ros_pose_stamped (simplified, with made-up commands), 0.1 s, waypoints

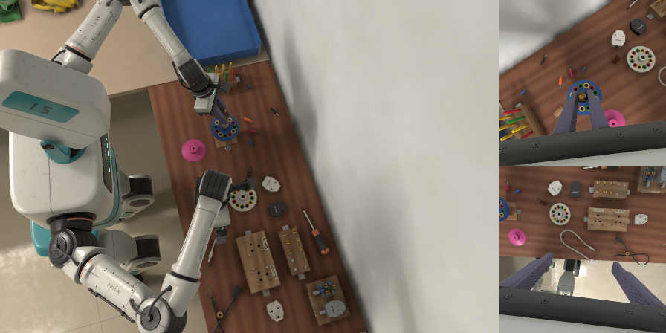R 409 -200 311, 0 0 -100, 0 -100 0, 128. L 498 172 153, 36 -14 -92, -36 -93 0, 21. Base. Camera 366 -513 1514, 12 34 -93, 98 -19 6
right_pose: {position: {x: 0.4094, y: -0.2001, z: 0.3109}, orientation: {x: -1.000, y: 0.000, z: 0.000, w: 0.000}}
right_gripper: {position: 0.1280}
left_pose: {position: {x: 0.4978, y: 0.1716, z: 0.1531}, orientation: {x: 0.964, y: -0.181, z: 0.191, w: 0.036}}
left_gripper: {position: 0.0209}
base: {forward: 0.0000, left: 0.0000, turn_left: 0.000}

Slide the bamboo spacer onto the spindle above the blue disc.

right_pose: {position: {x: 0.4096, y: -0.2000, z: 0.3108}, orientation: {x: -1.000, y: 0.000, z: 0.000, w: 0.000}}
left_pose: {position: {x: 0.4919, y: 0.1740, z: 0.1676}, orientation: {x: 0.965, y: -0.181, z: 0.187, w: 0.037}}
left_gripper: {position: 0.0409}
base: {forward: 0.0002, left: -0.0002, turn_left: 0.000}
